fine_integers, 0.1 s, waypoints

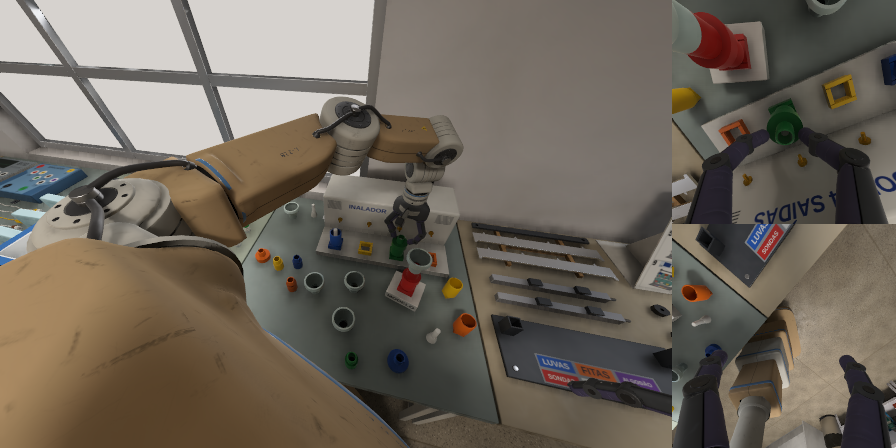R 337 -198 236, -10 3 -99, -27 -96 0, 126, tips 0 -74 146, 0 74 147. L 512 251 108, 0 0 -100, -25 97 0, 33, tips 0 25 146, 0 -25 146. Base. Head 48 45. Camera 74 60 611, 47 52 -72, 74 -67 0
33655,-19768,23561,-30966,4206,1554,12610,0,-7446,14609,0,7374,14670,51211,25103,10802,-3879,31159,12,3296,0,2473,14621,0,-2483,14628,0,0,0,8302,7938

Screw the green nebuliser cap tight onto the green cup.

33619,-19698,23602,-30990,4134,1541,12610,0,-7436,14613,0,7360,14675,51192,25132,10843,-4422,31096,38,2480,0,1973,14621,0,-2083,14628,0,-2,0,8174,7937
